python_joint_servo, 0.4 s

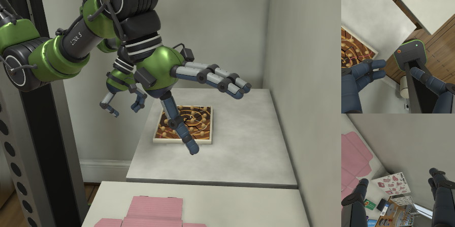R joints 1 34 92 0 -108 -1, 775 -233 417, 85 -1 -53, 53 1 85, 126, tips 0 -75 146, 12 74 147, -12 74 147. L joints -22 -17 120 39 -102 95, 303 64 162, 2 3 -100, -43 -90 -4, 46, tips 0 32 129, 12 -31 130, -12 -31 131. Torso joints 795. Base. Camera 1006 -660 687, -52 71 -47, 82 57 -4
right.servo_j([0.018, 0.592, 1.604, -0.006, -1.880, -0.017])
right.gripper.move(0.126)
right.move_thumb(0.000, -0.075, 0.146)
right.move_index(0.012, 0.074, 0.147)
right.move_middle(-0.012, 0.074, 0.147)
left.servo_j([-0.386, -0.299, 2.099, 0.677, -1.786, 1.662])
left.gripper.move(0.046)
left.move_thumb(0.000, 0.032, 0.129)
left.move_index(0.012, -0.031, 0.130)
left.move_middle(-0.012, -0.031, 0.131)
torso.move(0.795)
base.move(0.000, 0.000, 0.000)

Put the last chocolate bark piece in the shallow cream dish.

finish()
